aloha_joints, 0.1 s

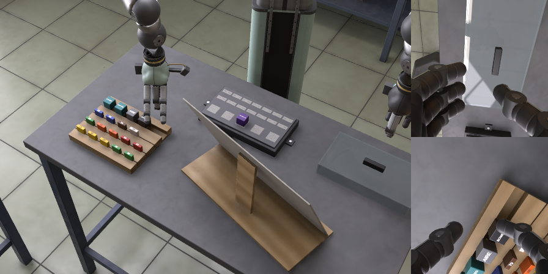R joints 92 64 -117 108 -64 -7 128, 458 -367 960, 3 1 -100, 100 7 3, 35, tips 0 -27 145, 23 103 129, 0 26 146, -23 103 129. L joints 106 33 -123 82 -71 17 -70, 587 277 1056, -6 3 -100, 89 -45 -7, 29, tips 0 24 145, 23 -23 147, 0 -23 147, -23 -23 147. Torso joints 880. Base. Camera 1553 -99 2075, -65 -8 -76, -11 99 -1
[1.841, 0.584, -2.148, 1.437, -1.244, 0.300, -1.216, 0.23, 0.000, 0.024, 0.145, 0.023, -0.023, 0.147, 0.000, -0.023, 0.147, -0.023, -0.023, 0.147, 1.610, 1.119, -2.034, 1.884, -1.121, -0.128, 2.233, 0.28, 0.000, -0.027, 0.145, 0.023, 0.103, 0.129, 0.000, 0.026, 0.146, -0.023, 0.103, 0.129, 0.880, 0.000, 0.000, 0.000]

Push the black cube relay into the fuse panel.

[1.838, 0.584, -2.149, 1.435, -1.241, 0.298, -1.216, 0.24, 0.000, 0.025, 0.145, 0.023, -0.023, 0.147, 0.000, -0.023, 0.147, -0.023, -0.023, 0.147, 1.609, 1.111, -2.033, 1.806, -1.121, -0.105, 2.424, 0.28, 0.000, -0.027, 0.145, 0.023, 0.103, 0.129, 0.000, 0.026, 0.146, -0.023, 0.103, 0.129, 0.881, 0.000, 0.000, 0.000]
